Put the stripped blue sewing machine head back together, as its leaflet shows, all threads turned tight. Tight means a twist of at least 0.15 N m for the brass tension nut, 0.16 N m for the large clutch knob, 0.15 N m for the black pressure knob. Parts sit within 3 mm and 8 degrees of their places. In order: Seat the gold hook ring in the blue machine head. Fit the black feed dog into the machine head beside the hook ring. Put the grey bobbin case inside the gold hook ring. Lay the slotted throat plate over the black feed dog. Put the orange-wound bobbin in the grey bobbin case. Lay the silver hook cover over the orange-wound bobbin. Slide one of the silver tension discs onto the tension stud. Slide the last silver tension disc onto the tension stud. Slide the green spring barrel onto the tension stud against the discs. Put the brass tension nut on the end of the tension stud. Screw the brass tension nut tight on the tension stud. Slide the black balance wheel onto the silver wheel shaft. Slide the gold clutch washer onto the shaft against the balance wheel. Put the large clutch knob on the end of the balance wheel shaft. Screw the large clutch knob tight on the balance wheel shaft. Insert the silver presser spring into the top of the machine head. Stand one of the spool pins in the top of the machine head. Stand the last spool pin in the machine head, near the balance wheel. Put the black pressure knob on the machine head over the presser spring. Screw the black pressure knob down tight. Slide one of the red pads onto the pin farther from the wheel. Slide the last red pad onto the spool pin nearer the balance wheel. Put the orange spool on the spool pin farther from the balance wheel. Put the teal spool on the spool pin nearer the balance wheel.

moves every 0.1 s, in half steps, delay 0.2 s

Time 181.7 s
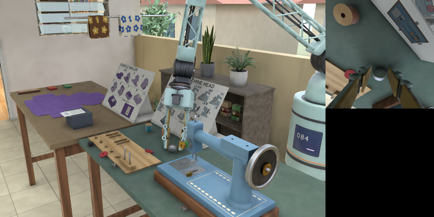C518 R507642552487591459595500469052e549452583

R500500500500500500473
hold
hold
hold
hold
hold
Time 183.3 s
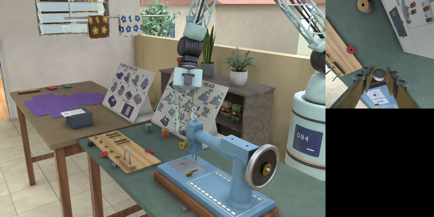C518 R517618548491592461600508496037e568431578

R599460432509436495500
R596466429509434495500
R591470428511434496500
R586474426512434498500
R578480424510436499500
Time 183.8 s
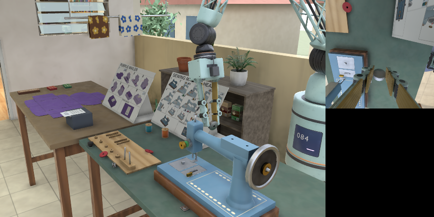C518 R543606532509595471587507550037e585418561

R570482427508438499500
R562484430508440499500
R557486432508442499500
R552490431509444501500
R550490432507444502500
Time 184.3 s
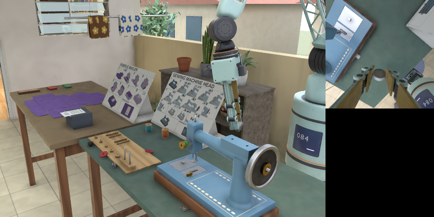C518 R564600512519598492540499592037e598413540

R548490430508444504500
R543492430508446504500
R540494427508446504500
R538494427508446504500
R536494426506446506500
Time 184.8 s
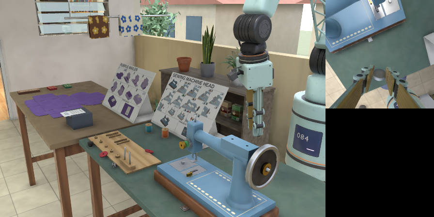C518 R576598495515598510495491599037e610412521

R533494423507446508500
R531496419508444510500
R530496416508444510500
R526496410508442512500
R522496405508442512500
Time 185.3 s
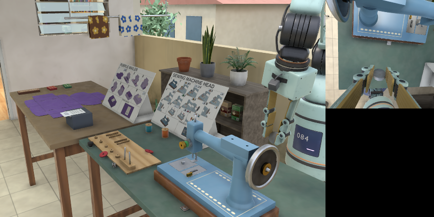C518 R585596475499597523448480583037e624413504

R520500398508440516500
R513500392508440518500
R507500387509440520500
R500500384510438522500
R490500381509438525500
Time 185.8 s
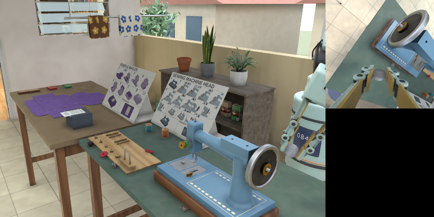C518 R591596446471592525415463537037e639418486

R481502384509440526500
R463504392510442528500
R448504404510442530500
R437502441512448528500
R431500479513456525500
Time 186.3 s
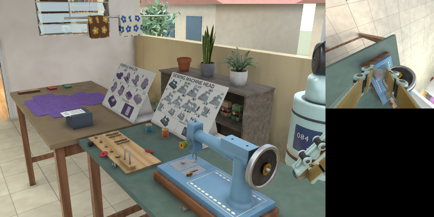C518 R586596416442581513419444484037e650427469

R441500514510470518500
R458500532508484510500
R474498534505494507500
R480500528
R489500517
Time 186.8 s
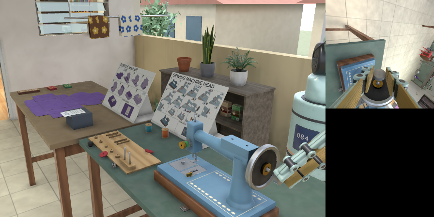C518 R572597414429570501437436457037e647432464

hold
hold
R501500502503504501500
R499500504505506502500
R496498508505504502500
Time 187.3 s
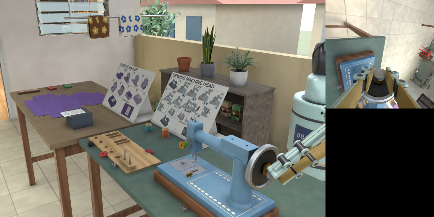C518 R570597417428569502437436457037e645432465

R493500511
R495500510
hold
hold
R499500503499502504500
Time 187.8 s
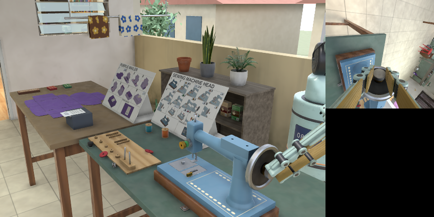C518 R569597419427568504437436457037e645432464

R499500503495500510500
R499502504489500518500
R499502504487502524500
R499504504483504531500
R499504504479506537500
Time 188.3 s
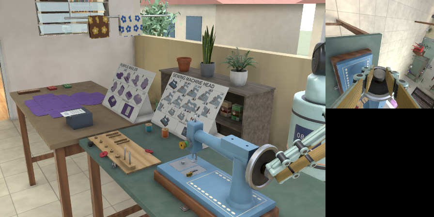C518 R570597419421561499444426461037e647434461

R499506504476506540500
R499506503475504538500
R499506503476504536500
R499504503476504536500
R498504501475504536500
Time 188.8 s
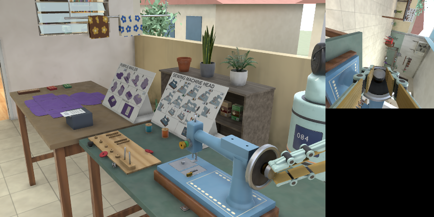C518 R570598420404527488476405482037e652455441

R498504501475502536500
R498504501475500536500
R496504501475500536500
R496504501478500533500
R496502501481500526500
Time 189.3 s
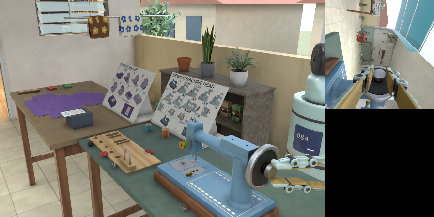C518 R571600420401488488511401507037e653489421

R498502501487498517500
R498500501493498509500
R500500500495498504500
R501500497498500501500
hold
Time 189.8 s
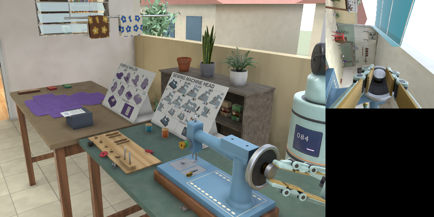C518 R570601420406467491531407520037e647511414

hold
R501500497500498500511
hold
hold
hold
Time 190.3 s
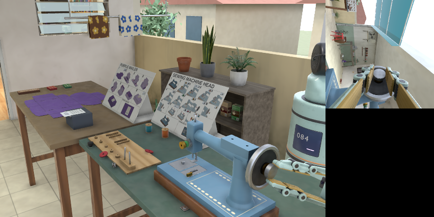C518 R570601419406466491531407521037e647512414

R500500500499504498500
R497498499497518492500
R494496500494534487500
R492496501490558478500
R489496499488576472500
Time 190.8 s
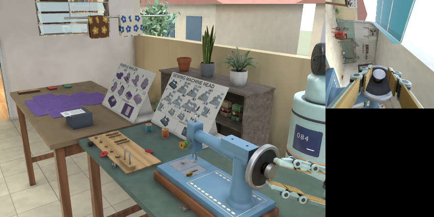C518 R570600419405469499530407519048e649510415

R492496496487580469500
R490498495488578470500
R491498499491574474500
R489500499494570477500
R492498503504550480500
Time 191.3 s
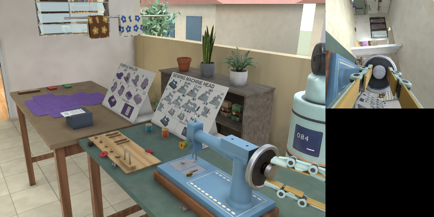C518 R568599418422492562519403512048e647500418

R492498503512522479500
R499500504514504485500
hold
hold
R500498500
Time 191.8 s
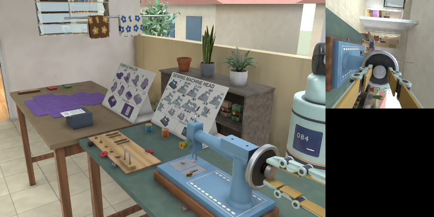C518 R567599418444501583503400503048e634506419

hold
hold
R500500500500500500477
hold
hold
hold
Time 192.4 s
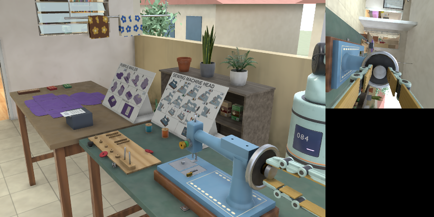C518 R567599418444500583504400503048e634507419

R498500501498500505500
R498500501488500519500
R498500501476500536500
R498500501467500552500
R498500501458500561500
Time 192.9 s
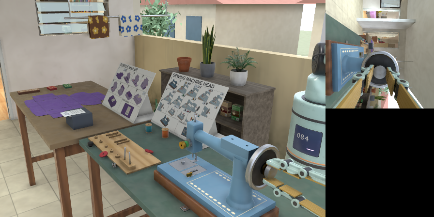C518 R567599418444500583513401509039e634507419

R498500501456500568500
R498500501454500569500
R498500501454498569500
R498500501454498569500
R498500501454500569500
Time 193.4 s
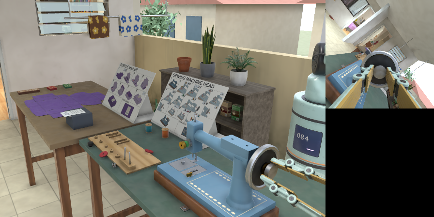C518 R567599418444500583563435543039e634507419

R498500501454500569500
R498500501454500569500
R498500501454500569500
R498500501454498569500
R498500501455498566500
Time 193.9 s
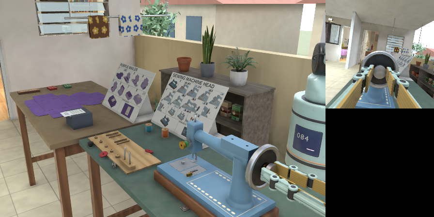C518 R567599418444500583583506556039e634507419

R498500501456500568500
R498500501454498569500
R498500501454498569500
R498500501453498567500
R498500501455500566500
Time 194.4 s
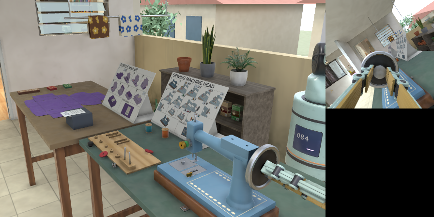C518 R567599418444499583556573539039e634507419

R498500501454500569500
R498500501454498569500
R498500501454498569500
R498500501456498568500
R498500501456500568500
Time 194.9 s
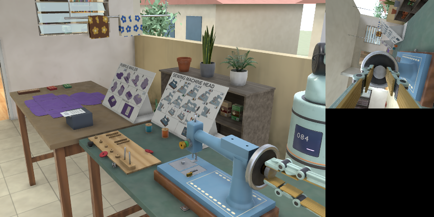C518 R567599418444500583506600504039e634507419

R498500501454500569500
R498500501454500569500
R498500501456500568500
R498500501456500568500
R498500501456500568500
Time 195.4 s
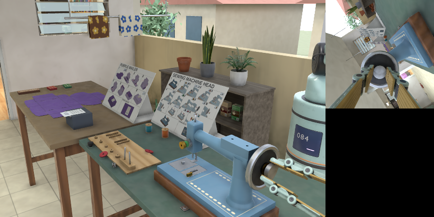C518 R567599419444500583447577464039e634507419

R498500501456500568500
R498500501455500566500
R498500501462500555500
R498500501472500541500
R498500501485500524500
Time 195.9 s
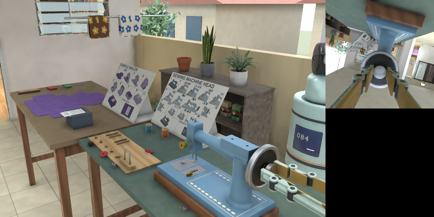C518 R567599419444500583417506444039e634507419

R498500501494500508500
hold
hold
R498500501500500500510
R498500501500500500509
hold
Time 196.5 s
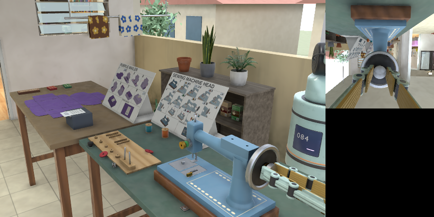C518 R567599419444500583418488444039e634507419

hold
R500500500504500494500
R502500499514500480500
R500500500525500462500
R500500500537500447500
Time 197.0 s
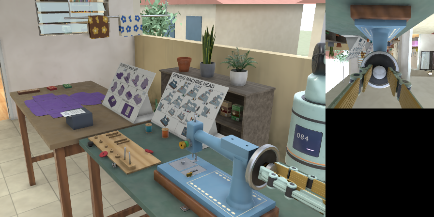C518 R567599419444500583418489444049e634507419

R500500500543500436500
R500500500545500434500
R500498500545500434500
R500500500546500431500
R500502500546500431500
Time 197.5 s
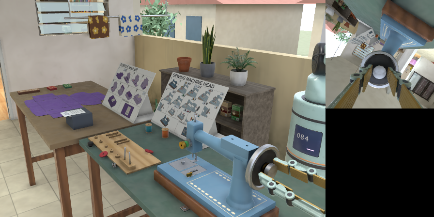C518 R567599419444500583427547450049e634507419

R500500500547500433500
R500500500547500433500
R500500500547502433500
R500500500545502434500
R500500500545500434500
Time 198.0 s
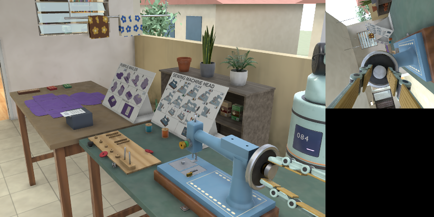C518 R567599419444500583474595483049e634507419

R500500500547500433500
R500500500547500433500
R500500500546500431500
R500498500544500432500
R500500500545500434500
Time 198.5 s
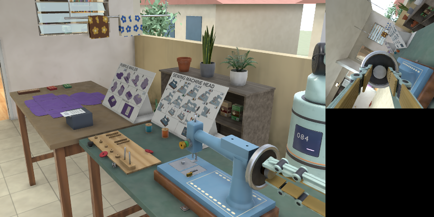C518 R567600419444499583529594520049e634507419

R500502500547500433500
R500500500547500433500
R500500500545500434500
R500500500545500434500
R500500500546500431500
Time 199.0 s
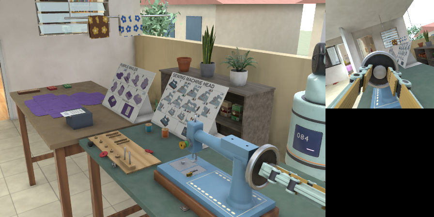C518 R567599419444499583575543551049e634507419

R500500500546500431500
R500500500547500433500
R500500500545500434500
R500500500547500433500
R500500500547500433500
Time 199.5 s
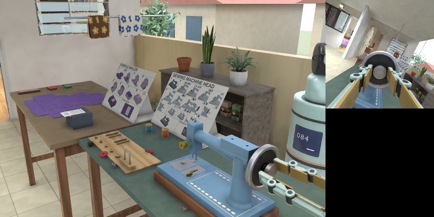C518 R567599419444500583579469553049e634507419

R500502500545500434500
R500500500545500434500
R500498500545500434500
R499500498536500445500
R500500500527502461500
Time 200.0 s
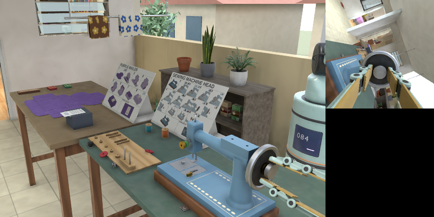C518 R567600419444499583540412527049e634507419

R500500500514500480500
R500500500504500494500
R500500500500500500500
hold
R500500500
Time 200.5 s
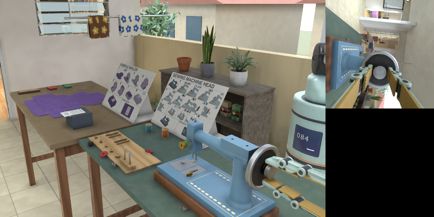C518 R567599419444499583504400502049e634507419

hold
hold
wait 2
R500498500500500500477
hold
hold
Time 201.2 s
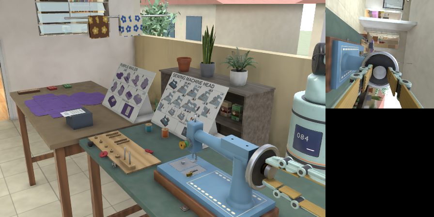C518 R567599419444500583504400502049e634507419

hold
hold
hold
R500498500496500508500
R500500500486500522500
R500500500475500538500
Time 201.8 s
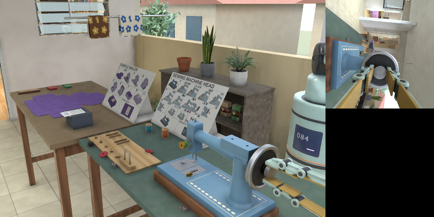C518 R567599419444500583504400503039e634507419

R500500500464500555500
R500500500457500564500
R500500500455500566500
R500500500456500568500
R500500500454500569500
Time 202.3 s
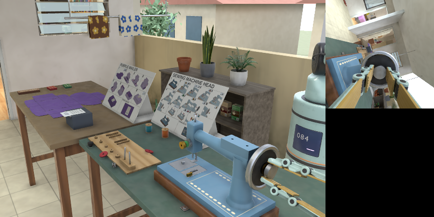C518 R567599419444500583535410524039e634506419

R500500500454500569500
R500500500456500568500
R500500500455500566500
R500500500453500567500
R500500500453500567500
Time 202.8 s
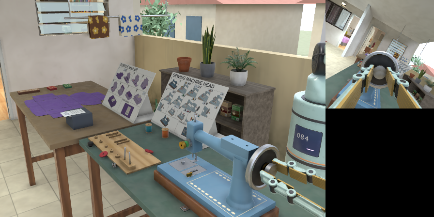C518 R567599419444500583579471554039e634507419

R500500500456500568500
R500500500454500569500
R500500500454500569500
R500500500453498567500
R499500498455500566500
